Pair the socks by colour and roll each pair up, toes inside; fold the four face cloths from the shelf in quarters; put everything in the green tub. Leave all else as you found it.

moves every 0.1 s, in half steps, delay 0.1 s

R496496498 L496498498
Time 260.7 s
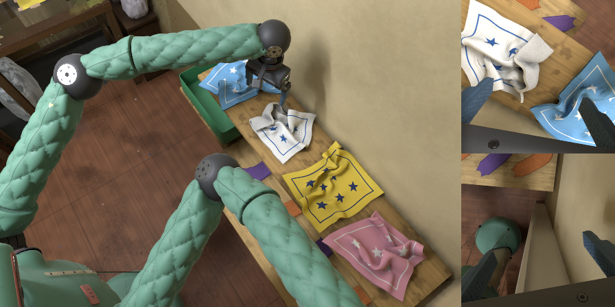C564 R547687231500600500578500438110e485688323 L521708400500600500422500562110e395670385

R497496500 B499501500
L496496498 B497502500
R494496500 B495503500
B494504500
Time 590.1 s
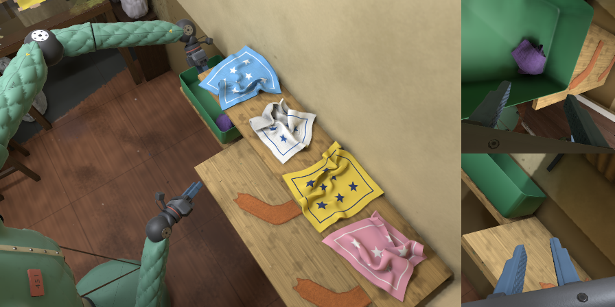C564 R463791359556517581555419479036e410831201 L469781469537574444541432439069e338709448

R463532487489492475505e504494470 L458492473504498505500
R465532490491492474500e502494475 L452498462505494506500
R465532493491492474504 L445496455505492506500
R465534496491494474500 L438496450505492506500
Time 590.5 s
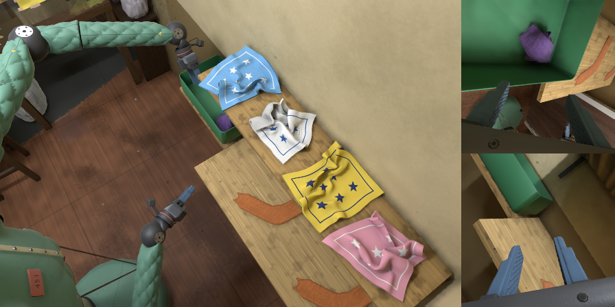C564 R455799358554513583540409488045e408830193 L460781464536577448545436437072e326705450

R472532498489494475505 L439498447505490509500
R479530503490494477500 L439498444505488509500
R485528505492494478504 L440498443505486509503e442482497
R487526509492496478500 L446498446505486509500
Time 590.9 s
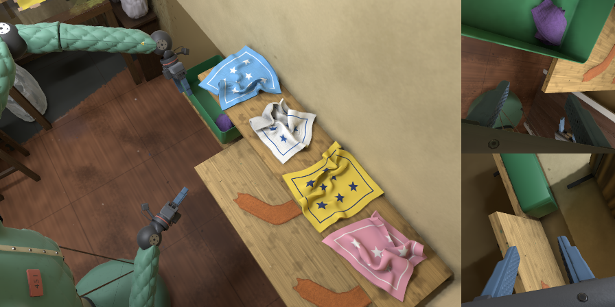C564 R449807358552509585521402498054e407830189 L445781451536582455555442439072e307701449

R489524512492496478504 L454498450506486510500
R490524519490496477500 L465496456508486509500
R490526522491496474503 L474498461508486509500
R490528525489496472500 L489502462508484509500
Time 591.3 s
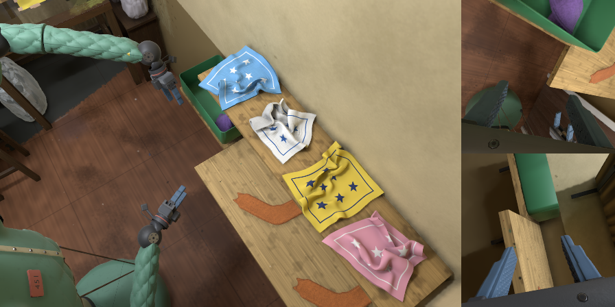C564 R447812362551507586506400504061e407831190 L438781443535586462564449443075e299699448

R488530526488498471504e507496526 L500506457509482511500
R489530528488498471500e509496529 L512512447512482511500
R489530528488498471504e508500530 L522516436513478509503
R488528526488498474500e509504532 L529522427516476510500
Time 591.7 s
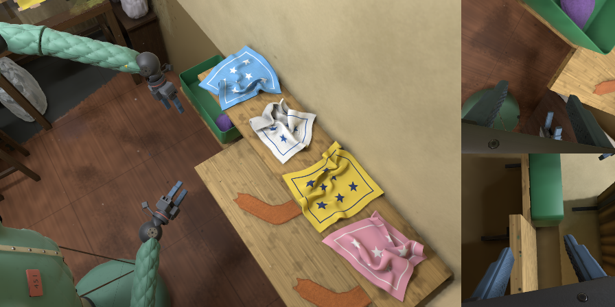C564 R445820368551503586482403514069e408831195 L439784432532591475576459449075e301696449

R487524527488498474504e509502532 L536526422518474511500
R491522526489498475500e509502532 L540528418518474511500
R491522523489498478503 L545530414519474510500
R492518518491498481500 L545532414518476508500
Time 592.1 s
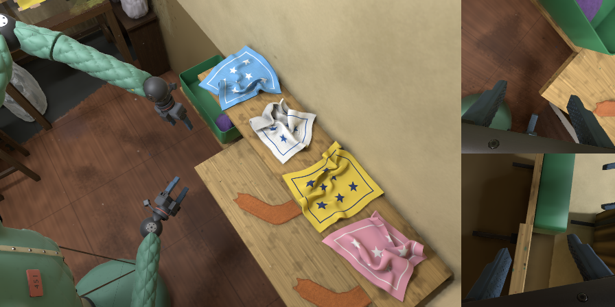C564 R443824374550501587467408520076e409831199 L446790418529595490586470459078e313693450

R493512517494498484504 L546530413518478508500
R495508512496498490500 L546528418516480510503
R497502505498500494500 L546526421515484508500e622508485
R498500501497500497500 L548524424514486507500e622504479
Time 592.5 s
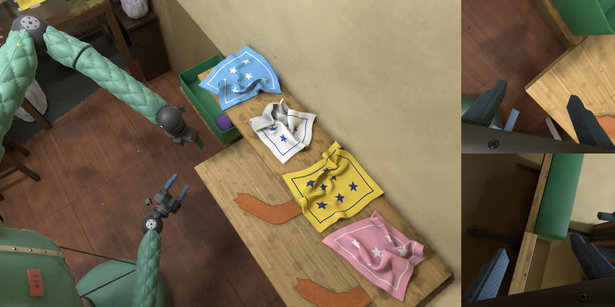C564 R442827377549500587457413524080e409831203 L456797401523597506593480469081e336694449

R499498498 L549522428514488507500e620512473
Re505500506 L553522430514490507500e622514466
L556526428514490507500e628520458
L559522431514490507500e624518451
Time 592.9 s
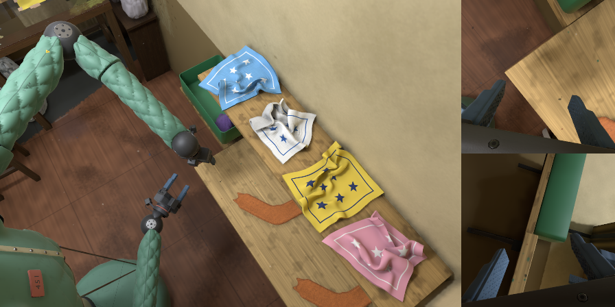C564 R442828377549500587457413525080e410832203 L467803386517597518596488476081e362696443

L560524429514490507500e622524445
L562524431514492507500e618522441
Re505500506 L565522431512492505500e614524433
L566520435512492505500e604528431
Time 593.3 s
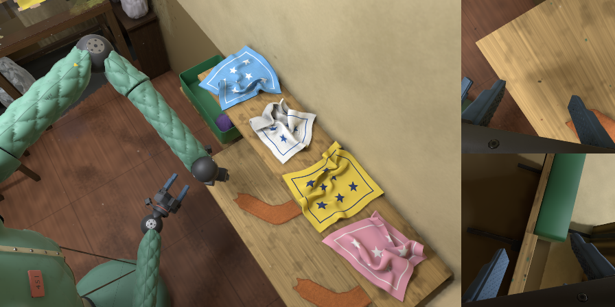C564 R442828377549500587457413525080e410831203 L480809372511595528598495481081e387699432

Re502492506 L566518438510492505500e597526429
L561522442508494503500
L562516444507496502500
L560508451504498502500
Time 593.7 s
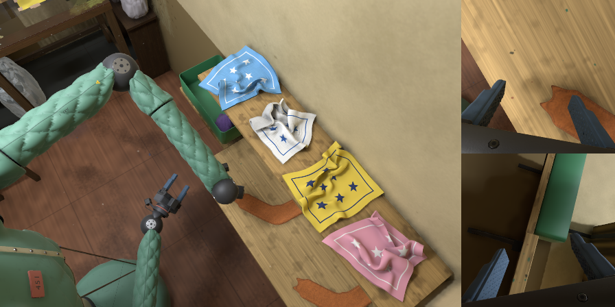C564 R442828377549500587457413525080e409831203 L494813359506594535599499486081e407704418

L559512449504498502500
L558510457e557522440
Re505500506 L563508459e551520443
L568506465e548526440
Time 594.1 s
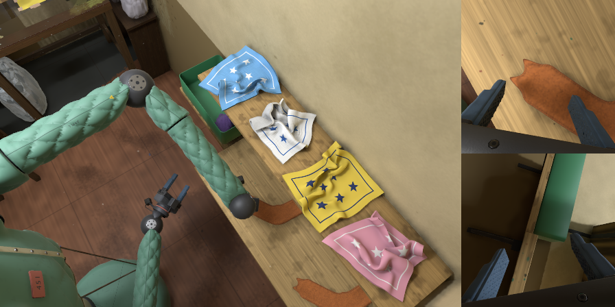C564 R442828377549500587457413525080e410832203 L507816350504593537599501488081e420708406

L572504467e547524438
L569510470
L569506472
L564502479
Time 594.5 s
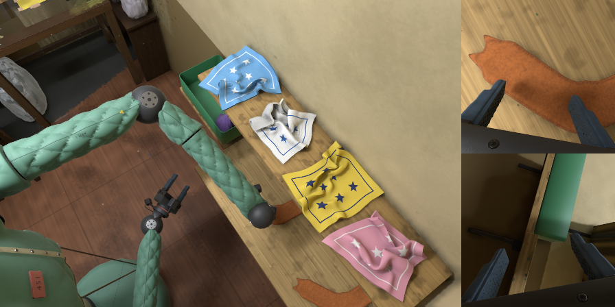C564 R442828377549500587457413525080e410832203 L522818343504593537599501488081e429712394

L552502484
L536500487
L522498492
L510498496
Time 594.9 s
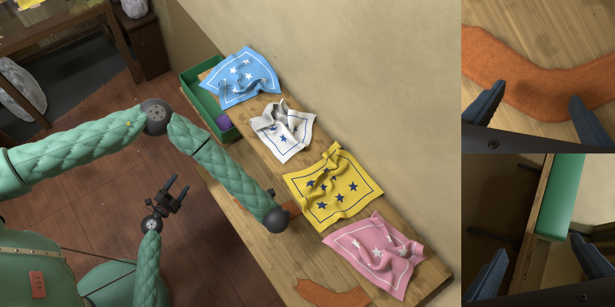C564 R442828377549500587457413525080e410832203 L533819339504593537599501488081e435715384

hold
hold
hold
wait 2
R495498504 L497496503
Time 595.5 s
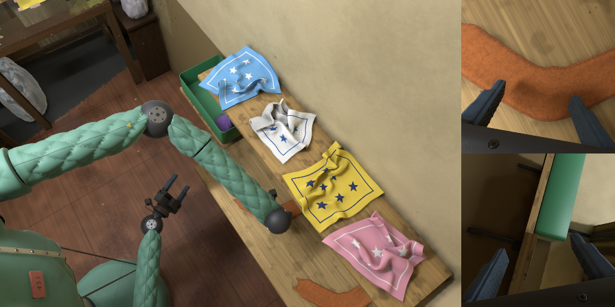C564 R442828377549500587457413525080e410832203 L534819339504593537599501487081e436716383

L495498504
hold
R498500501
hold
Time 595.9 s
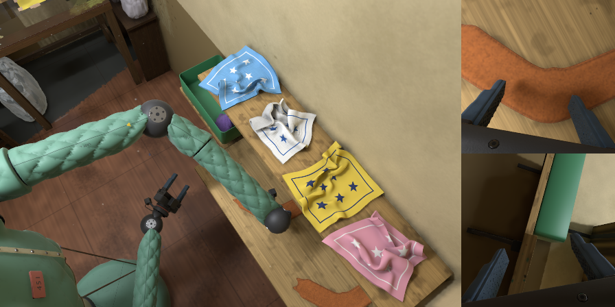C564 R441828378549500587457413525080e410832204 L534819340504593537599501487081e435716383

hold
L498498501
L498502504
L498508507
L498512507
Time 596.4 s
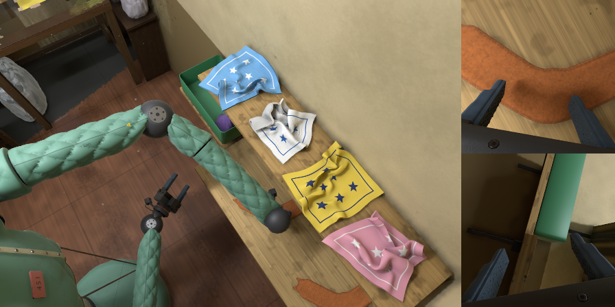C564 R442828378549500587457413525080e410832204 L534820340504593537599501487081e435716383

L498514510
L498516510
L499512508
L500508506
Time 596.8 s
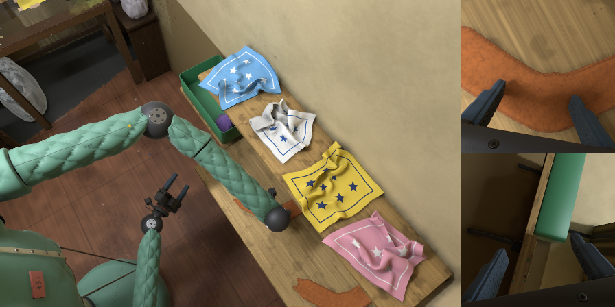C564 R442828378549500587457413525080e410832204 L534823342504593537599501487081e435718383

L498502504
hold
L494496502
L491496505
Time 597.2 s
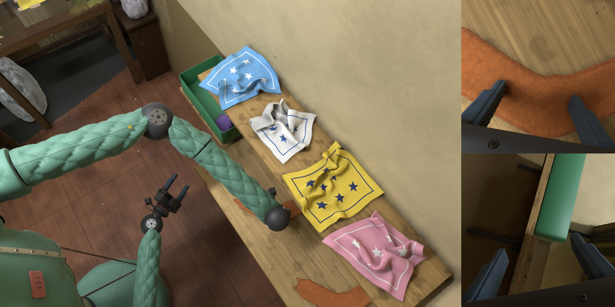C564 R442828378549500587457413525080e410832204 L534825343504593537599501487081e435719383

L487496509
L482498513
L474498519
L469496522
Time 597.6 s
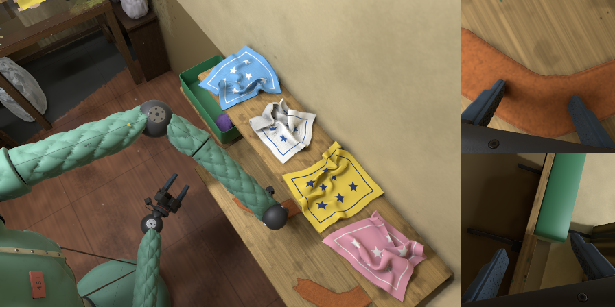C564 R442828378549500587457413525080e410832204 L532825344504593537599500487081e434719386

L463496527
L461498528
L459498532e475494532
L455496534e476490534
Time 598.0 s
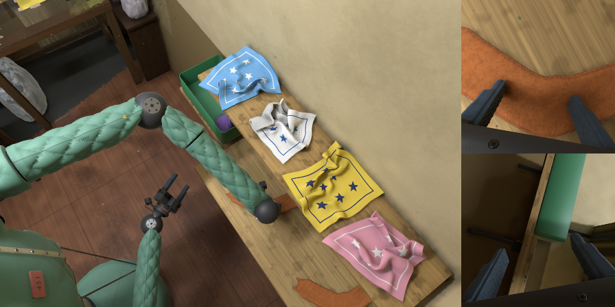C564 R441828378549500587457413525080e410832204 L525825350504593537599500487081e429717393

L452496536
L450500537
L452496539
L450498537
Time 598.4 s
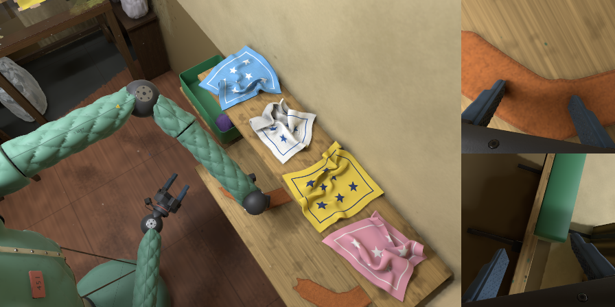C564 R441828378549500587457413525080e410832204 L516825357505593537599500487081e422714402

L449498536
L449498539
L452496536
L453496535e468492530
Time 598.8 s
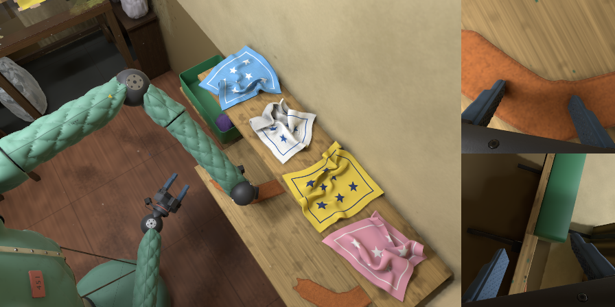C564 R441828378549500587457413525080e410832204 L505825365505593537599500487081e414712411

L457498532
L461498531500500500500
L464498526
L466496524
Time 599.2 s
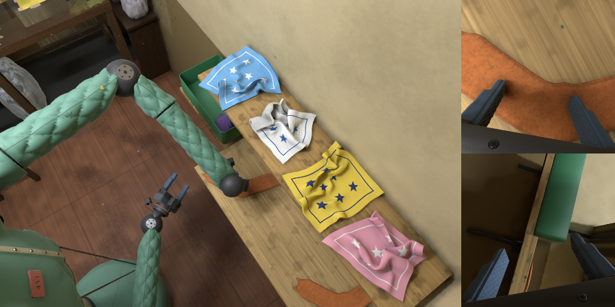C564 R441828378549500587457413525080e409831204 L496825373505593537599500487081e406710418

L470498520
L476498515
L484498509
L490498506
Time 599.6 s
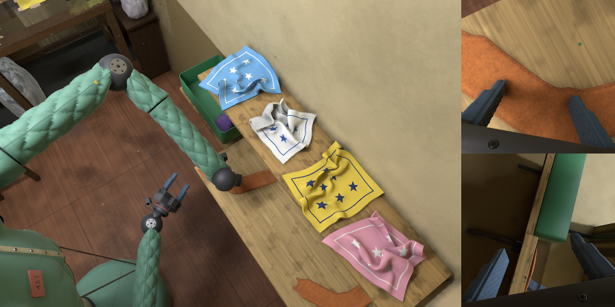C564 R441828378549500587457413525080e409831204 L490825378505593537599500487081e401709423

L494498502
hold
hold
hold
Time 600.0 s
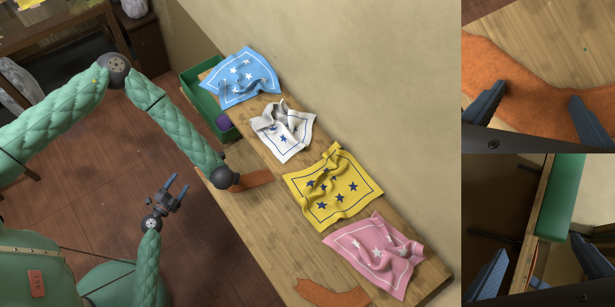C564 R441828378549500587457413525080e409831204 L489825379504593537599500487081e399709424

hold
L500496497
L500498494
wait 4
L497498500
L491496502
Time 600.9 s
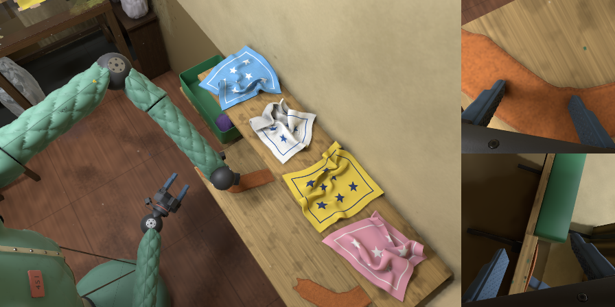C564 R441828378549500587457413525080e409831204 L489825379504593537599500487081e400709423

L484496506500498500500e497496503
L479498510e494496505
L475498511500496500500e485502510
L472498514
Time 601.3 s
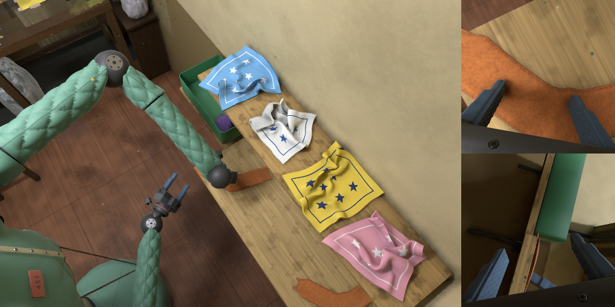C564 R441828378549500587457413525080e409832204 L485825381504593537599500489081e397708425

L471496515500496500500
L469498513
L474496512501496502500
L477498510
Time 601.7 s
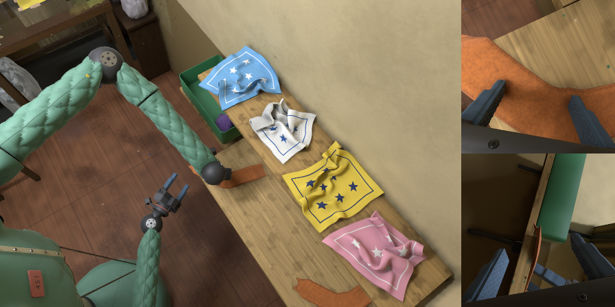C564 R441828378549500587457413525080e409831204 L480825384503593537600500491081e393708428

L484498506500498500500
L488498505
hold
L497496500
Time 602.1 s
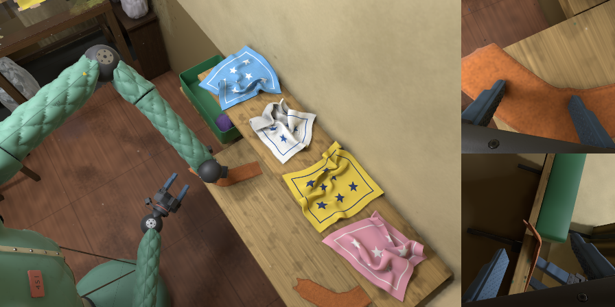C564 R441828378549500587457413525080e409831204 L477825385503593537600500492081e390708430

L500490497
L500480497
L500468497
L499460498e504478499
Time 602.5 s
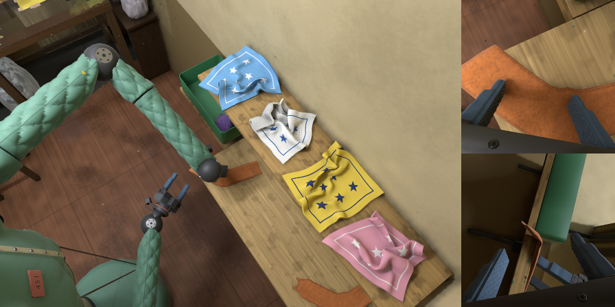C564 R441828378549500587457413525080e409831204 L477823385503593537600500492081e389707430

L497456497
L499458496
L500466497
L499474498
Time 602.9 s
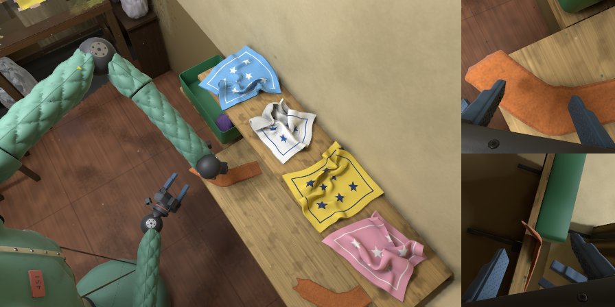C564 R441828378549500587457413525080e410832204 L477815385503593537600500492081e388701431

hold
hold
hold
L503496495500502500500
L506496489500504500497
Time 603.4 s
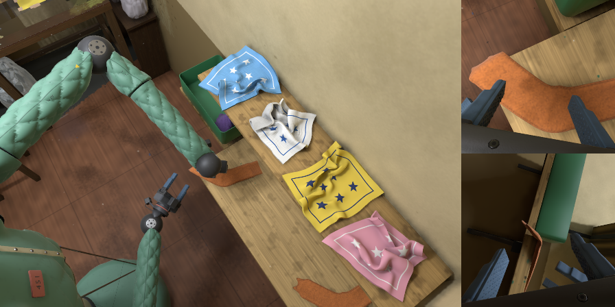C564 R441828378549500587457413525080e410832204 L477813385503593537600500492081e388700432

L511494482500508500500
L516494476503512500500
L522494468503518500500
L526496459500522500500e534498478
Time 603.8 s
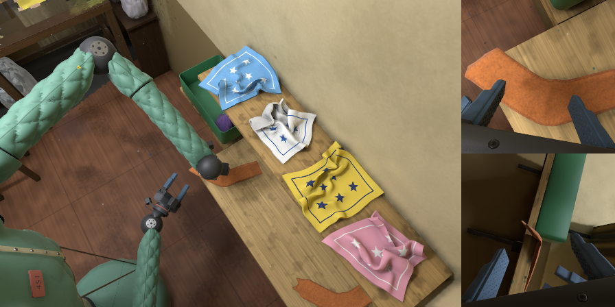C564 R441828378549500587457413525080e410832204 L479812382505593537599501485080e391700430

L529494454500524500497
L533492450502528499500
L537494445502530499500
L540492442500532500495
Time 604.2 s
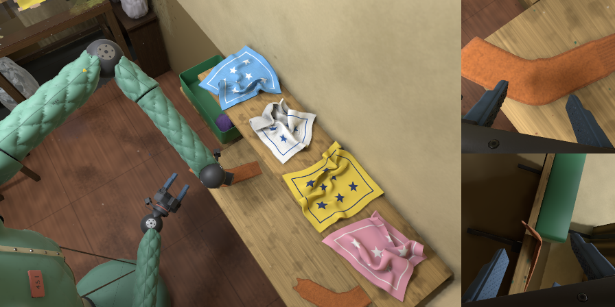C564 R441828378549500587457413525080e409831204 L485812374511593536595501469075e397699426

L543492437500536500500e545500466
L544494435502536499500e548496464
L546494434502536499500
L548494430502538499496
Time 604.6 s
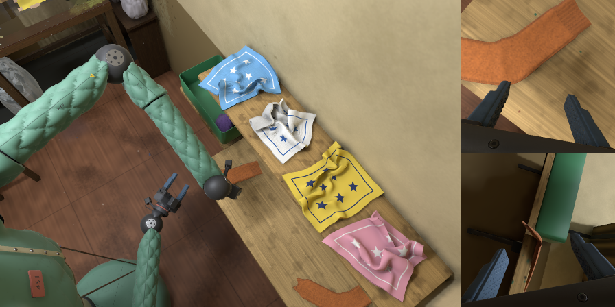C564 R441828378549500587457413525080e409832204 L494811361520592533585501447070e405698420

L548492430502538499500
L548492430500538500500e544502459
L548494430500536500500e544500459
L545494432500534497496e540504460
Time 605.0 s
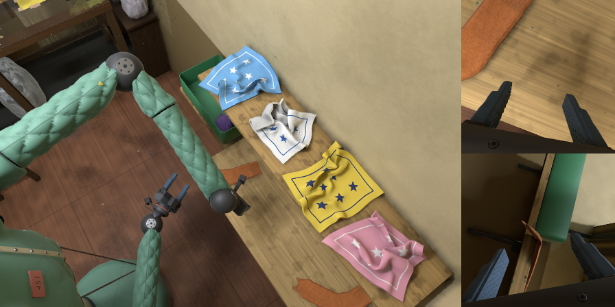C564 R441828378549500587457413525080e409831204 L506810345529592526564501424066e416697410

L543494434500532497500e537508463
L543494437500532497500e535508461
L540496439499528498500e534510463
L538496440499526498497e531512463
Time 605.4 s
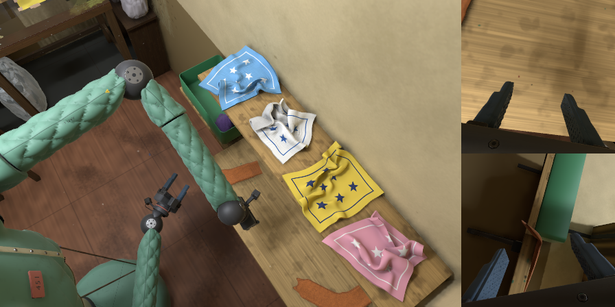C564 R441828378549500587457413525080e409831204 L514809333535592519547501412062e422697404

L538496443500524497500e530514464
L538498446500522497500e530514461
L541500443499522496500e528516462
L544498441499522496497e530518458
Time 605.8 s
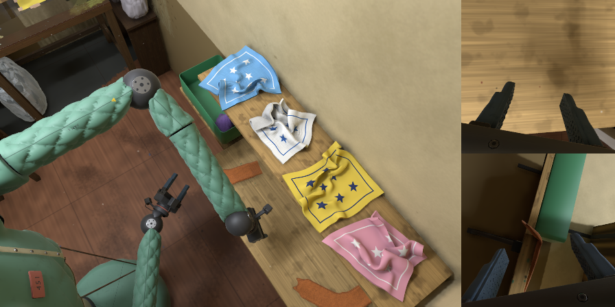C564 R441828378549500587457413525080e409831204 L523810321539591513531500405059e428698396

L546502440499524496500e532520454
L547500438499526496500
L550502438499526493500
L551502437499526493496
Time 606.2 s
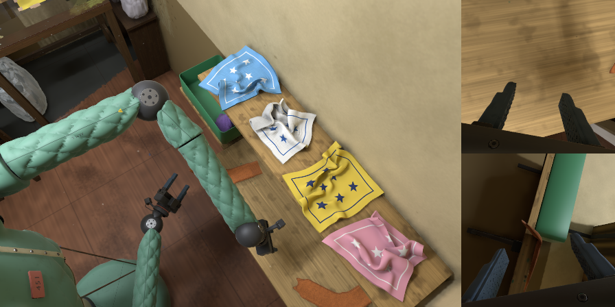C564 R442828378549500587457413525080e409831204 L533810309542590505514499401056e434700387

L550502436499526493500e528528450
L550502438499526493500e528522447
L550504438499526493500
L550504441499526493500
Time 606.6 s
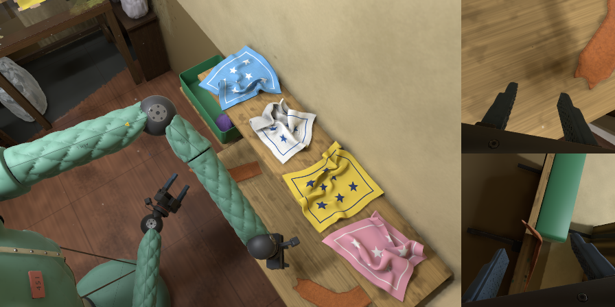C564 R442828378549500587457413525080e409831204 L544812295547588496494498400052e440704377

R497498500 L547504441499524493500
L547504444499524493496
L545504445499524493500e520532443
L542504451499522493500
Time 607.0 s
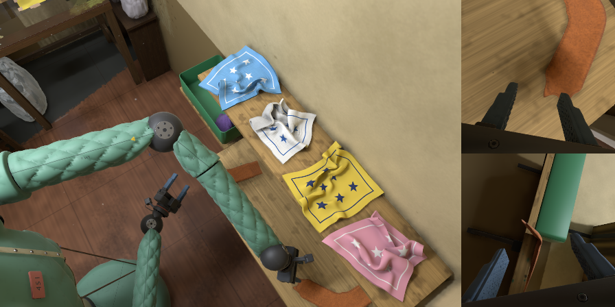C564 R442828378549500587457413525080e409831204 L557814281549586486474499403052e446711364

L539500456499520493500
L534502460498518494497
L531502463498518494500
L527502467499516496500
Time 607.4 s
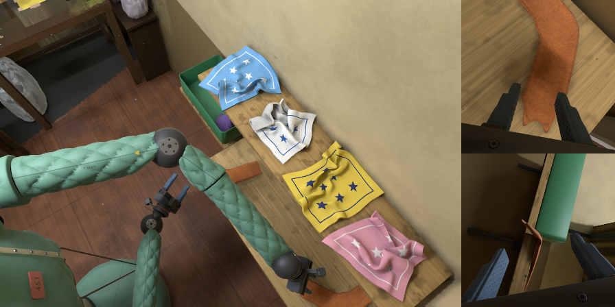C564 R441828377549500587457413525080e409831204 L564815273550584479462499408045e448715357

L521500472499512496500
L516498476499510496497
L511496485
L505498490500504497500
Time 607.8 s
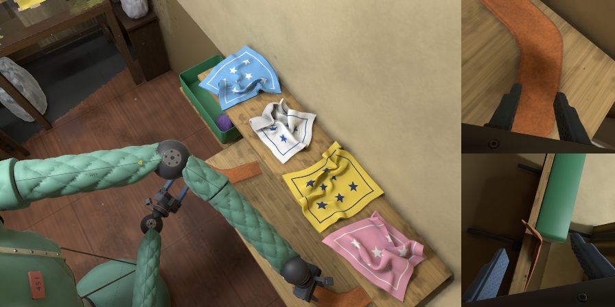C564 R442828377549500587457413525080e409831204 L570816266550583473453500412042e449720350

hold
L497496500
hold
hold
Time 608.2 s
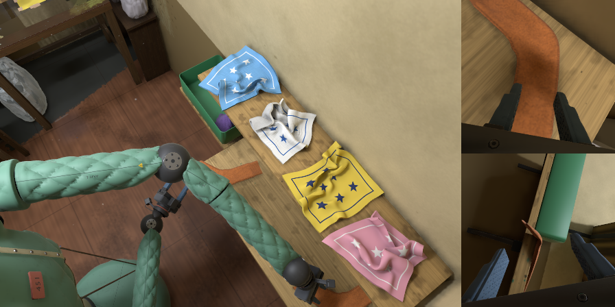C564 R441828378549500587457413525080e409831204 L571816265550582472451500413042e449721349

hold
hold
L496494501
L494494502
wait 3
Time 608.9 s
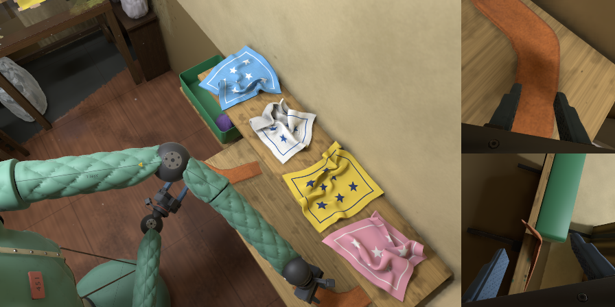C564 R441828378549500587457413525080e409831204 L571816266550582472451500413042e449721350

L497502500
L497508500
L494516500
L496520501
L496522501
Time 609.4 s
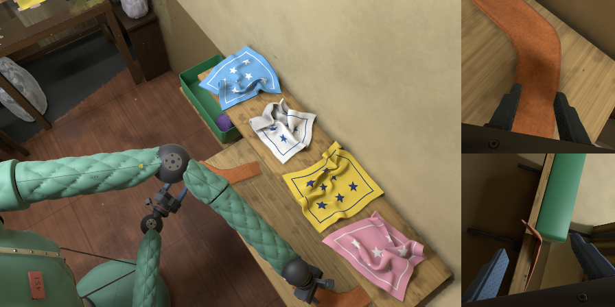C564 R442828377549500587457413525080e409831204 L571818265550582472451500413042e449723349

L497522500
L497518500
L496512501
hold
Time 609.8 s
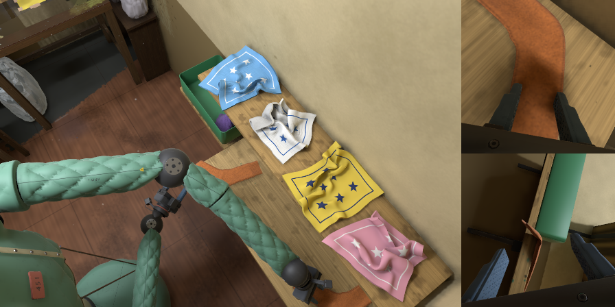C564 R442828378549500587457413525080e409831204 L571824265550582472451500413042e448727347

hold
hold
L497496500500500500493
hold
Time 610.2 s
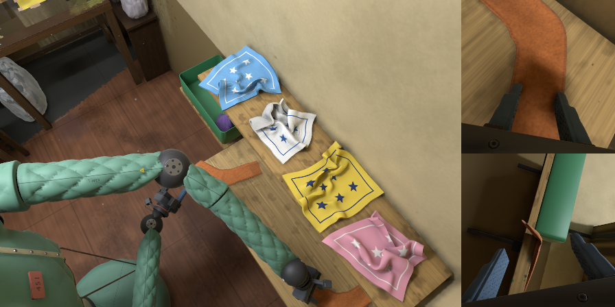C564 R441828378549500587457413525080e409831204 L570824265550582472451500413042e448727347

hold
hold
L496496501500500500495
hold
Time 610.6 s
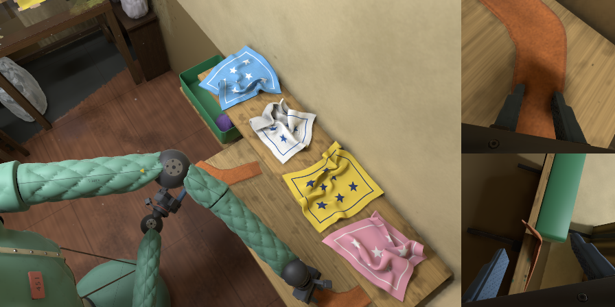C564 R441828378549500587457413525080e409831204 L571824265550582472451500413030e448727347

hold
hold
L497496500500500500495
hold
hold
